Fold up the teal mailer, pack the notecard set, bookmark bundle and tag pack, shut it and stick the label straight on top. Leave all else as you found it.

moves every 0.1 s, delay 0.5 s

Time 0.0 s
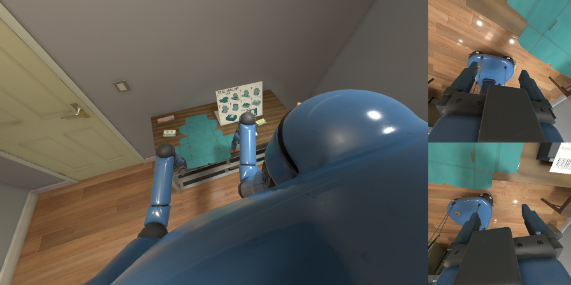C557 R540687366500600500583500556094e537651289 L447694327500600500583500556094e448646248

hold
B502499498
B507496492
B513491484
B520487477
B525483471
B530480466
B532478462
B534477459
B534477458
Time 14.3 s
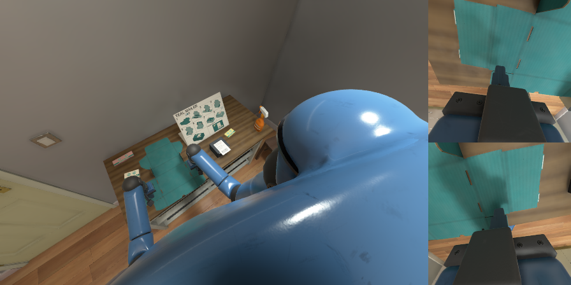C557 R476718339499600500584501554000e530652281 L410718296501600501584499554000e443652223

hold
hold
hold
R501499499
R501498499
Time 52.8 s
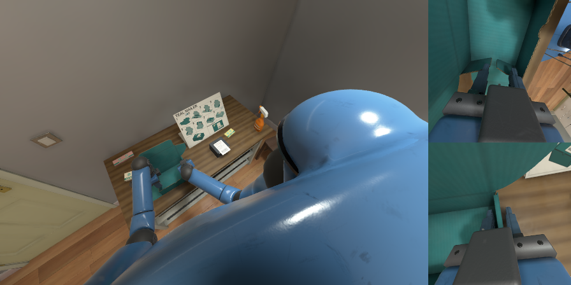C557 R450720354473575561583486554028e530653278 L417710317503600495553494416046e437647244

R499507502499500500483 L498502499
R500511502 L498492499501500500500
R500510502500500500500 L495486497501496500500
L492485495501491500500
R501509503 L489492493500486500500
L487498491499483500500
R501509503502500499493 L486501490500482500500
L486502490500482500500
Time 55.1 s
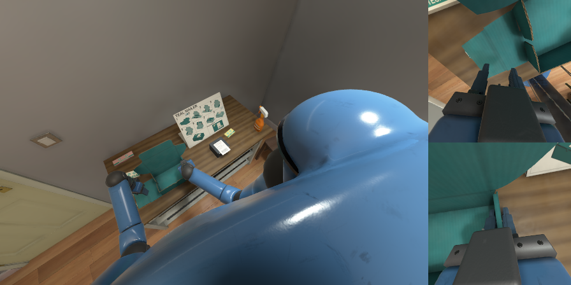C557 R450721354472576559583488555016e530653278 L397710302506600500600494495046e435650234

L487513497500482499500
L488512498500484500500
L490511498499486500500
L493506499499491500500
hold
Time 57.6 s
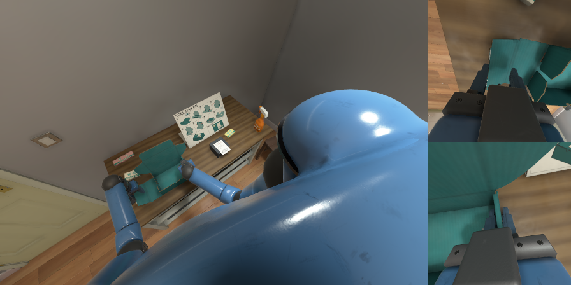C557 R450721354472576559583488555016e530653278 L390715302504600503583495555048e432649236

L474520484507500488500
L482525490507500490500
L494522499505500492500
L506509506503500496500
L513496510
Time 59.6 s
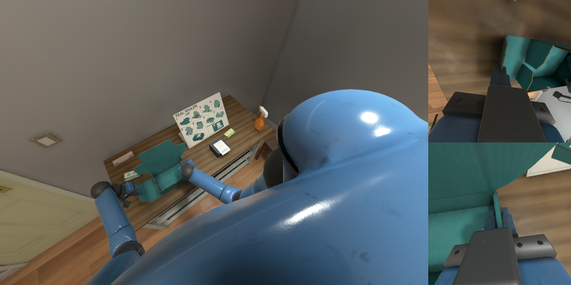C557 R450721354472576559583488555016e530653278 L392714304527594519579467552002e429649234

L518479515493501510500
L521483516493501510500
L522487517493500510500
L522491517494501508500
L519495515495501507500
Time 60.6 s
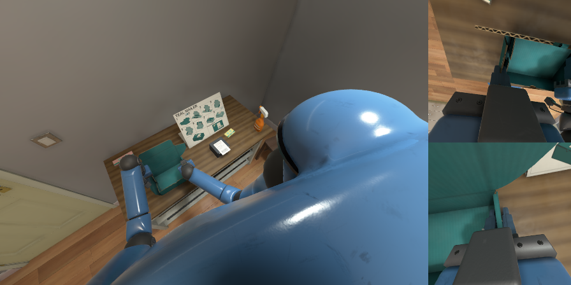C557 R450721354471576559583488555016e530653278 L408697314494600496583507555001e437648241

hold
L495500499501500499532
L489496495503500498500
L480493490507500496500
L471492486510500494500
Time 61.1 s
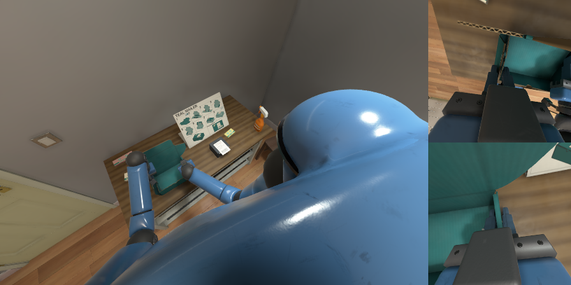C557 R450721354471576559583488555016e530653278 L411696316491599494583511555014e438647243

L463496485511499493500
L458503487512499492500
L456508488512499492500
L455511489512499492500
L460514491512499493500
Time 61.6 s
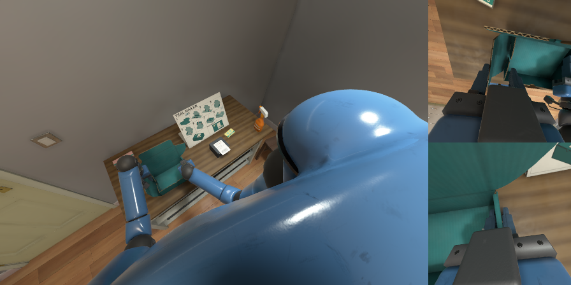C557 R450721354471576559583488555016e530653278 L405694312495600502583503556046e437649240

L468520494512499493500
L479523497510499494500
L491522500508499496500
L498516502505500498500
L500509502
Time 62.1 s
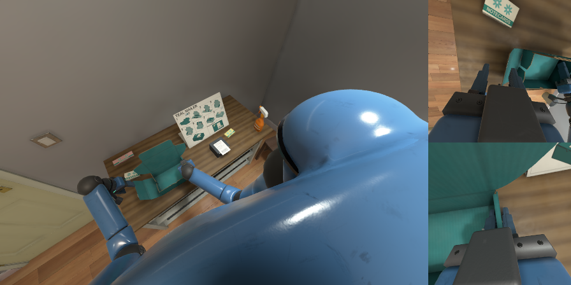C557 R450721354471576559583488555016e530653278 L382696305510596525581477555046e431649233

hold
hold
hold
hold
hold
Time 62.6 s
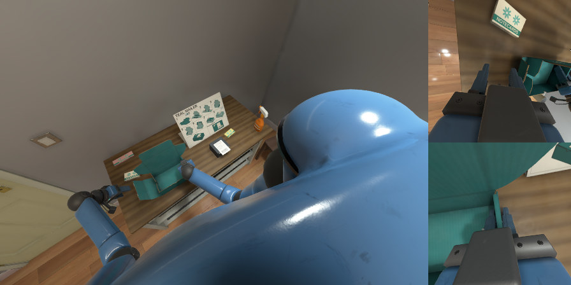C557 R450721354471576559583488555016e530653278 L375706304518590539578462551046e426649231

L499502502
L498502503
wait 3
L507505506503499497500
L516510511506498494500
L524514516509498492500
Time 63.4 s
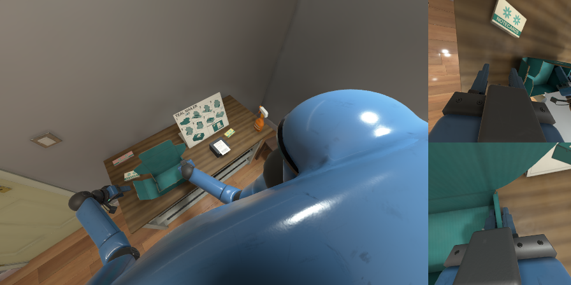C557 R450721354471576559583488555016e530653278 L375706304518590539578463551046e426649231

L528515519511498491500
L528511520511497491500
L526505519510497491500
L525501518509498492500
L523497517509497495500
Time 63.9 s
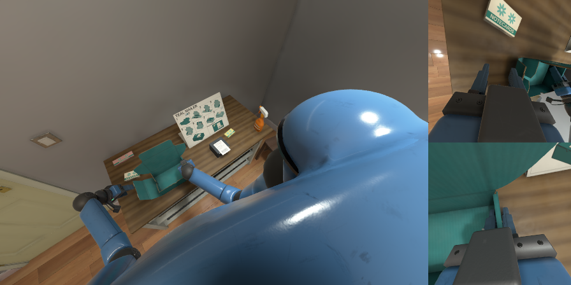C557 R450721354471576559583488555016e530653278 L380709307522586545574455550046e427649230

L520493515506496502500
L517490513502495509500
L516491513500494513500
L516494514501494514500
L517496515501495514500
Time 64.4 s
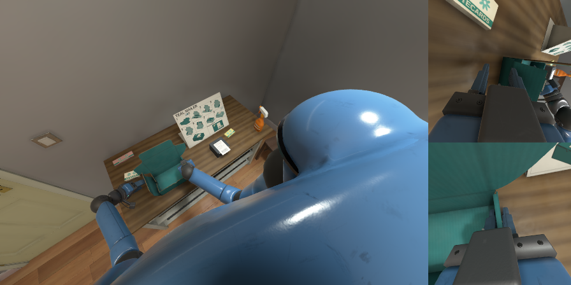C557 R450721354471576559583488555016e530653278 L394712317532572562564435542046e431650228

L516498514501495513500
L511502511501496511500
L504504507500497510500
L501505504499498510500
L499507504499498510500
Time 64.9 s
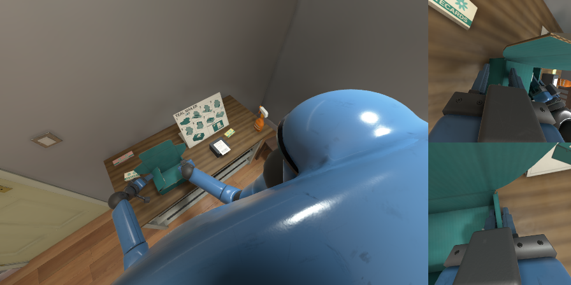C557 R450721354471576559583488555016e530653278 L404707323511573567571447546044e442653221

L499512503497498512500
L500518502494498515482
L498524501491499516500
L495527499490500515500
L494524498490500514500
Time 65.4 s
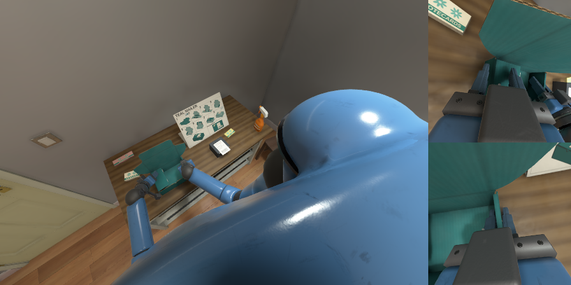C557 R450721354471576559583488555016e530653278 L408707327491572568577462551046e446653215

L495522498490500513500
L493517497490500513500
L492516496491500512472
L493516497494500508500
hold
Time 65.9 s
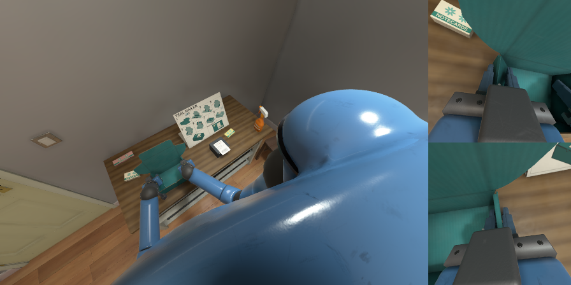C557 R450721354471576559583488555016e530653278 L407716326470575559583490555028e446653217

L495515499
hold
hold
hold
hold
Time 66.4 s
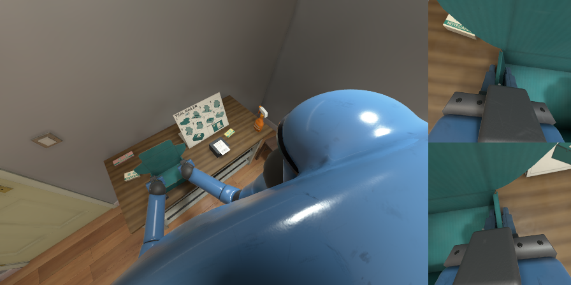C557 R449721355471576559583488555016e529653279 L405720326456575550583512555021e445653223

hold
hold
hold
L498516501499500503507
L498518501
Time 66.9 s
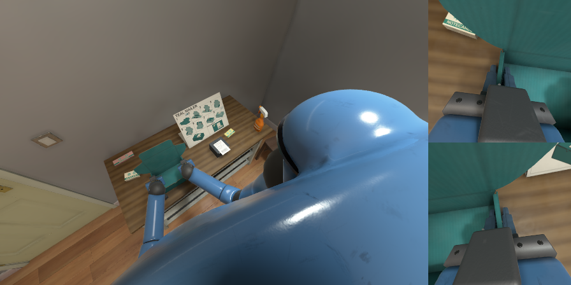C557 R450721355471576559583488555016e529653279 L405720326457575550583511554017e445653223

L498520501
L498521501
L499521502500500503507
L499520502
L498520501501499502507
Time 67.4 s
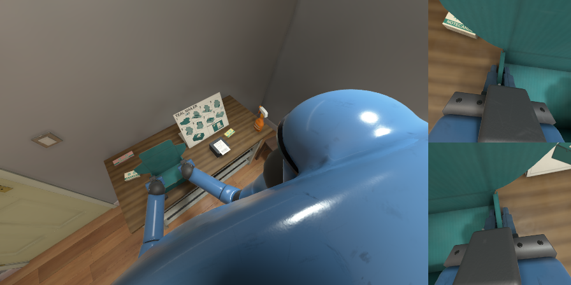C557 R450721355471576559583488555016e529653279 L405720326457576550583511554015e445653223

L498519501501499503500
hold
hold
R501509502502501498507 L497519502502499504510
R501509502502501498512 L497520502502499504509
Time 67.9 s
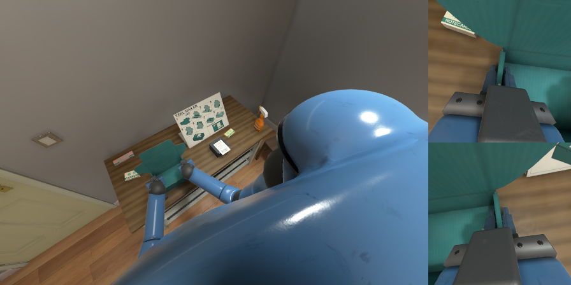C557 R450721355471576559583488555016e529653280 L405721326457576549583512554019e445652224

L496520501
L496520501
R498503504499500500500 L498503503499500500500
hold
hold
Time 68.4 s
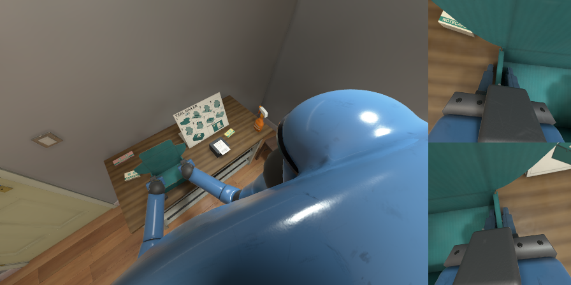C557 R450721355471576559583488555016e529653280 L406722326459577549585512552029e445652224

hold
R501502500
R501498500 L499499499
R501489499 L499489498
R500479499501499499500 L498477497500500501540
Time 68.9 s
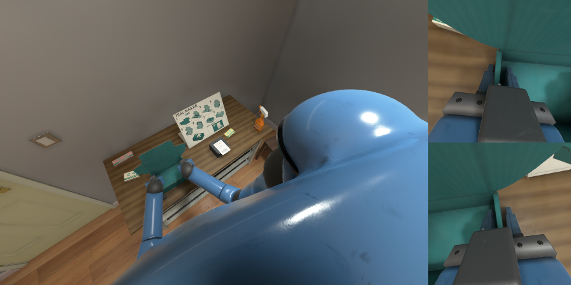C557 R450721354472577557582489556028e530652278 L407722325462580547586510551028e446652222

R499475497501495496500 L496469495498502501500
R499477495500491493500 L492466491495505500500
R499482496500488490500 L487464485491507499500
R499487497500487489500 L480464480489509499500
R500488497500486488500 L472467474487511499500
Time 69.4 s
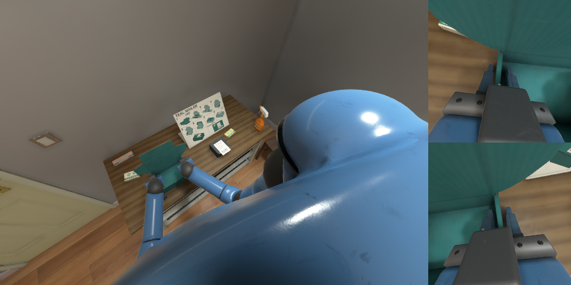C557 R450717354472577558582488556028e531653277 L407718325461579548585511552028e446652221

R505490498500486486500 L462472466485512499500
R508492499501487486500 L456477460485512500500
R512494501502487484497 L451482456485512502497
R501501501500501500497 L503501502501499500497
R507508509502508503497 L515506515504494503497
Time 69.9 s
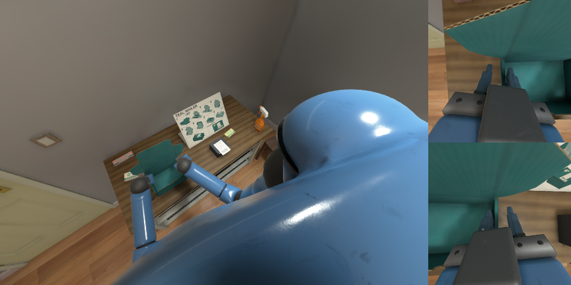C557 R447706351471581552567478571034e531653277 L401699318469585542591515538036e446653218

R506506507504503499497 L508502505500500503497
R503501502503500497497 L499499499498502502497
hold
R498500499 L499501500
hold
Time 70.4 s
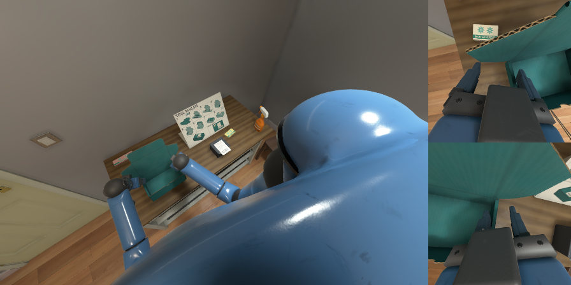C557 R444701347466584543555481581049e530652278 L396694312480590539596510527087e444652221

R500500500500500500497 L500500501500500501497
L501500501500500501497
hold
hold
R500500500500500500497 L500500499500500500497
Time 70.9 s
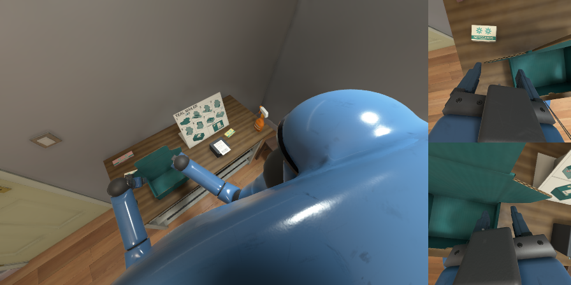C557 R444701348469583545555477580048e530652278 L395693312478590537596513526085e444652220

hold
R500500500500500500497 L500500500
hold
hold
L500500500500500500497
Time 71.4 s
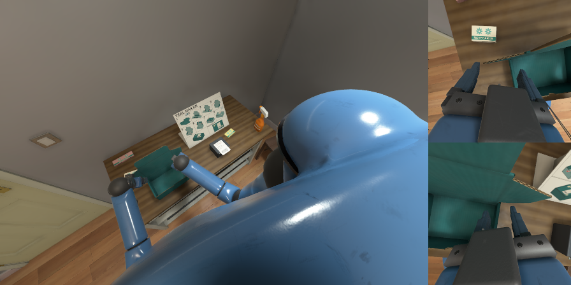C557 R444701348469583545555477580042e530652278 L394693312477590537596514526085e444652220

hold
L500500500500500500497
hold
L500500500500500500497
hold
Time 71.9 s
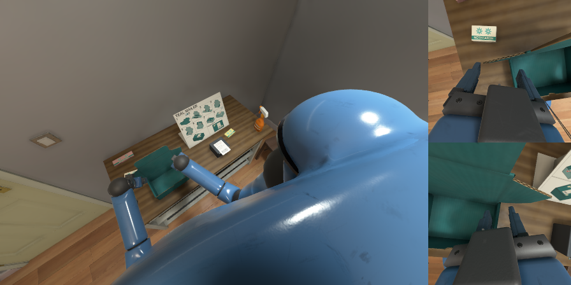C557 R444701348469583545555477580039e530652278 L395693312477590537596514526078e444652220

R501499499 L500499499500500500497
R505493497500499498500 L500492497500497498500
R510484496500496497500 L500482493500494496500
R518475499499492495500 L496474492500489494500
R526470503498489492500 L490470493500485493500
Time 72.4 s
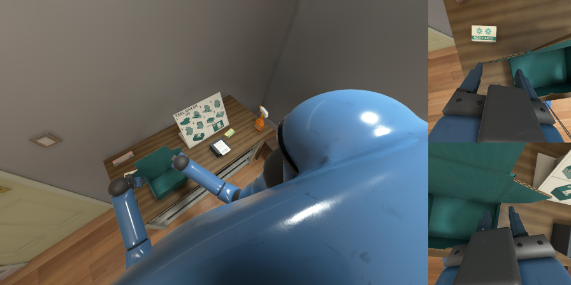C557 R444701348469583545555477580039e530652278 L395693312477590537596514526072e444652220

R528467508498486490500 L485469495499484492500
R526465512497485489500 L483471497499483492500
R521464518497485490500 L480474502499482492500
R516464522497484491500 L478478509499483492500
R510465525497484491500 L477485516499483492500
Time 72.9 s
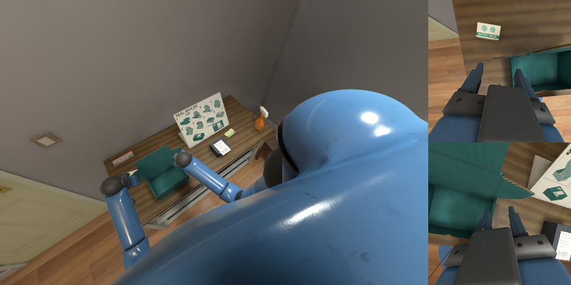C557 R450693347470586542546474585039e532653277 L393684309479591535592507538069e443652221

R505468527497486492500 L477492522498483493500
R503474524498488494500 L478499525498483493500
R502481518498491495500 L480503526499483494500
R501489510499495497500 L484504523499485495500
L488504519499488496500
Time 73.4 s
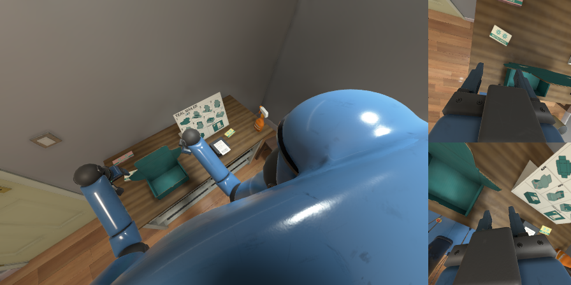C557 R462673355475592530515473595039e528652283 L383670311483595527576495565069e434649233

L493502511500492498500
hold
L500500500
hold
hold
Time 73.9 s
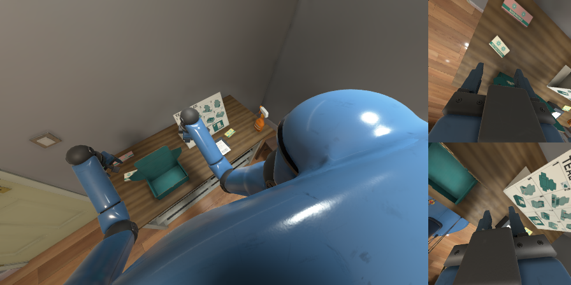C557 R463663364479595522496476597039e518648297 L373671323487597520553490584069e423641249

hold
R500499499 L500499499
R501498498 L501499498
hold
hold
L500499500
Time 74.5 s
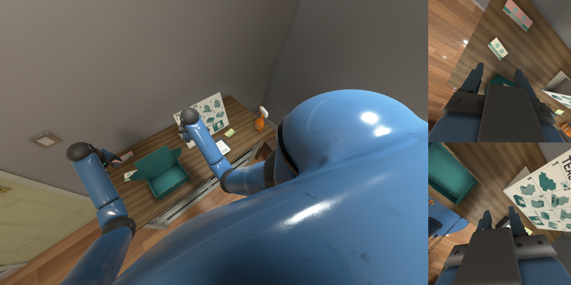C557 R463663365479595523496476597039e518648297 L371671326488597519547489588069e421639252

hold
R500500500 L500500500
R500505500e499505501 L500505500e500505501
R500513500e499513501 L500513500e500513501
R500520500e500519500 L500520500e500519500
R500524500e501521499 L500525500e501521499
R500525500e501521498 L500525500e501521499
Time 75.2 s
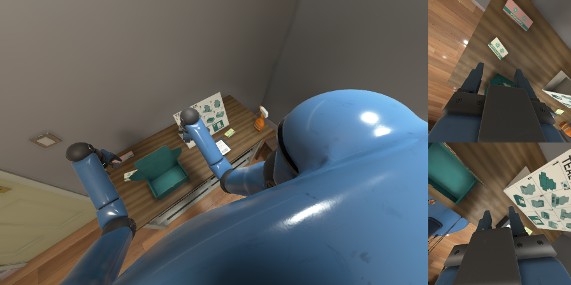C557 R463663364479595523496476597039e518648297 L371671326488597519547489587069e421639252

R500521500e500520500 L500521499e500520500
R500519499e500520500 L500519499e500520500
R500519499e500520500 L501519500e500520501
R500519500e499520501 L501518500e500520501
R500514500e498519503 L500513500e499519502
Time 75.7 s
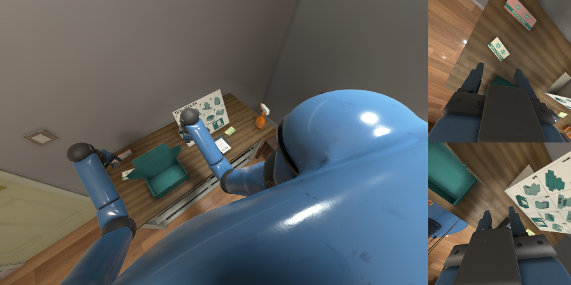C557 R463664364479595522496476597039e518648297 L371672326488597519547489587069e421640252

R500506500e498512503 L500506500e498511502
L500501500
hold
hold
hold
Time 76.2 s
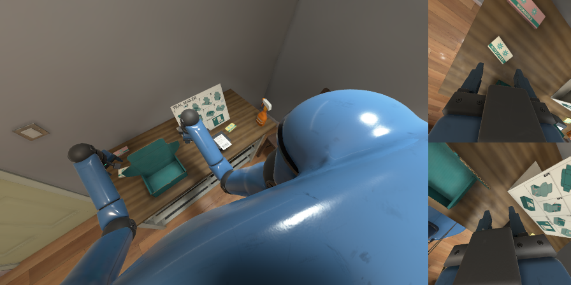C557 R463664364479595523496476597039e518648297 L371673326488597519547489587069e421640252

L495505499499495498500
L490509499498490496500
L487511499498486496500
L486512499498484496500
L487513499498484496500
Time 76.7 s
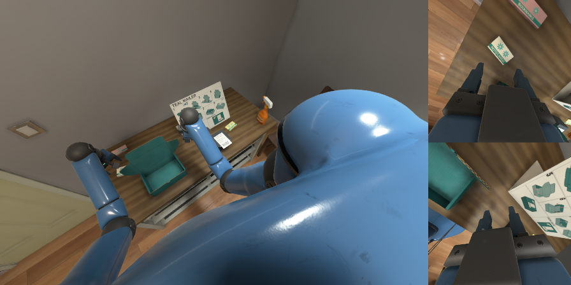C557 R463662364479595523496476597039e518648297 L371671326488597519547489587069e421639252

L489514501498484496500
L493515504498484496500
L495516506498484496500
L499516508498484496500
L502515509498484497500
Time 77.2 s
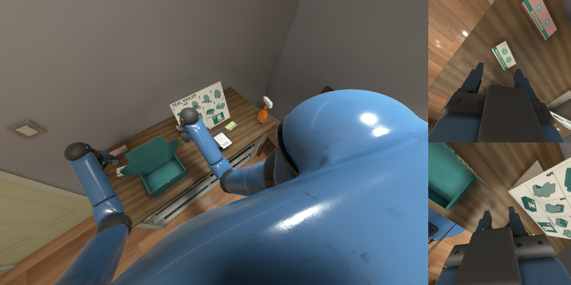C557 R463663364479595523496476597039e518648297 L366676325491599513529490595069e417637254

L505514510497484497500
L507514510497484497500
L507515509497484498500
L506516508497485498500
L504516506498490498500
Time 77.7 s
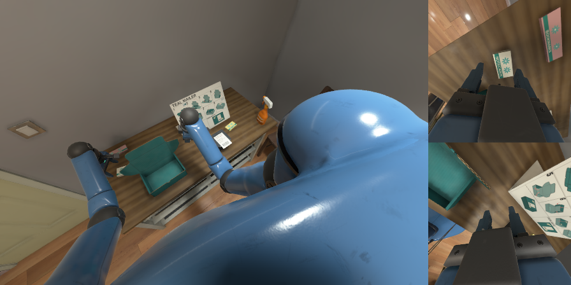C557 R463663364479595523496476597039e518648297 L362685328495600507497493600069e413632260

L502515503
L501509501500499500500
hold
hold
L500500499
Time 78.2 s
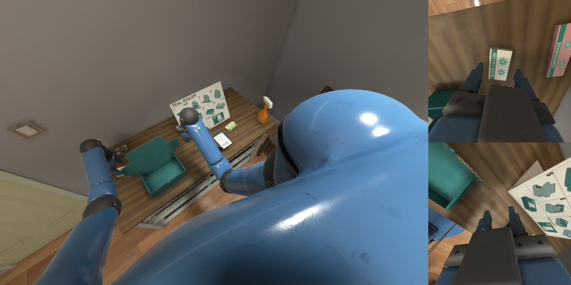C557 R463663364479595523496476597039e518648297 L365693333499600500467500595069e410625267

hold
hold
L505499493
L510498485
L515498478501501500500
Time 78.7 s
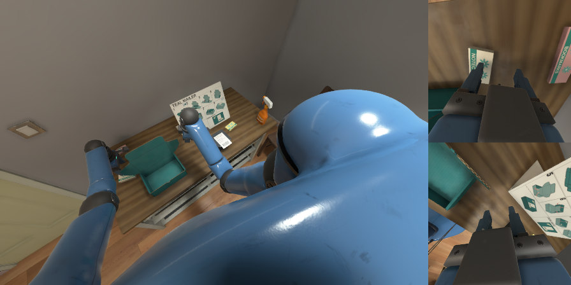C557 R463663364479595523496476597039e518648297 L366697334500600499464501593069e410622269

L517498475
L515501477
L510503483
L506503491
hold
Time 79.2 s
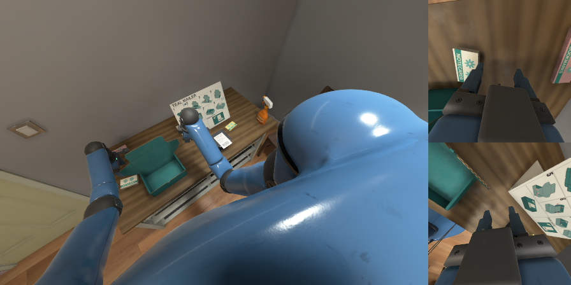C557 R463663364479595522496476597039e518648297 L368697330500600499464501593069e412627265

hold
hold
L499498492
L498498484
L498500482
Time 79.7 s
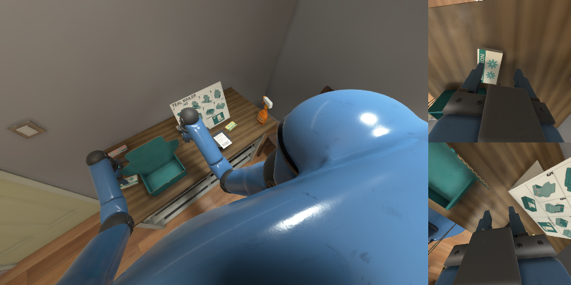C557 R463662364479595523496476597039e518648297 L374697321500600500465500594069e419638254

L498501485
L499501491
hold
L500500500
hold
